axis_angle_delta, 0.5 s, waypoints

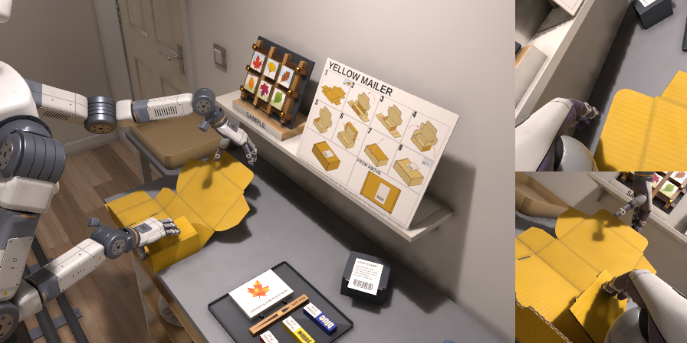R 339 -102 901, 31 18 -93, 92 20 35, 96, tips 15 -12 123, 21 105 124, 4 106 125, -12 107 121, -28 105 102. L 677 -24 1010, -6 6 -100, -73 68 9, 96, tips 15 12 123, 21 -105 124, 4 -107 126, -13 -107 121, -28 -105 102. Base. Camera -53 -1118 1899, 49 65 -58, 79 -61 -1

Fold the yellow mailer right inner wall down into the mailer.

right position: -0.1 0.0 -0.1; rotation: -0.39 0.86 0.32 0.3; thumb: 0.0 0.0 0.0; index: 0.0 0.2 -0.1; middle: 0.0 0.1 0.0; ring: 0.0 0.0 0.0; little: 0.0 0.0 0.0
left position: -5.6 0.1 1.9; rotation: -0.15 -0.93 0.32 0.1; thumb: 0.0 0.0 0.0; index: 0.1 0.0 0.1; middle: 0.0 -0.1 0.0; ring: 0.0 -0.1 -0.1; little: 0.0 0.0 0.0
base: 0.0 0.0 0.0
